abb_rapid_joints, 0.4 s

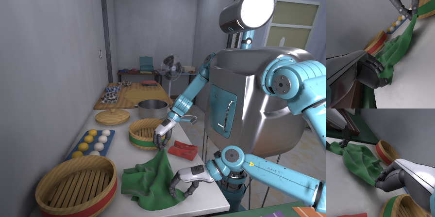R joints 35 19 -65 122 3 -85 48, 397 6 852, 9 4 -99, 91 41 10, 0, tips 14 42 124, 21 49 125, 4 44 124. L joints -5 52 -39 134 -18 -55 63, 360 208 801, 27 -4 -96, -95 14 -27, 26, tips 15 -27 124, 21 -68 125, 4 -68 125. Torso joints 304. Base. Camera 510 601 1274, -18 -92 -36, -98 18 3
T_ROB_R: MoveAbsJ [35.3,18.6,-64.8,121.5,3.0,-85.1,47.6], vmax, fine, tool0;
T_ROB_R: g_MoveTo 0.0;
T_ROB_R: Set_thumb [14.2,42.0,123.8];
T_ROB_R: Set_index [20.9,49.5,125.2];
T_ROB_R: Set_middle [4.1,44.1,123.6];
T_ROB_L: MoveAbsJ [-5.5,51.6,-38.7,133.5,-17.8,-54.7,63.2], vmax, fine, tool0;
T_ROB_L: g_MoveTo 26.3;
T_ROB_L: Set_thumb [15.0,-26.9,124.4];
T_ROB_L: Set_index [20.8,-68.1,125.3];
T_ROB_L: Set_middle [4.3,-68.1,125.1];
Set_torso [303.6];
Set_base [0.0,0.0,0.0];

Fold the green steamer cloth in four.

T_ROB_R: MoveAbsJ [35.4,18.6,-64.7,121.6,3.1,-85.1,47.6], vmax, fine, tool0;
T_ROB_R: Set_thumb [18.6,67.5,111.5];
T_ROB_R: Set_index [19.4,31.6,116.3];
T_ROB_R: Set_middle [5.0,38.3,120.4];
T_ROB_L: MoveAbsJ [6.7,51.2,-42.1,132.6,3.0,-66.6,55.1], vmax, fine, tool0;
T_ROB_L: g_MoveTo 29.6;
T_ROB_L: Set_thumb [14.9,-23.1,125.0];
Set_base [-0.1,0.0,0.0];
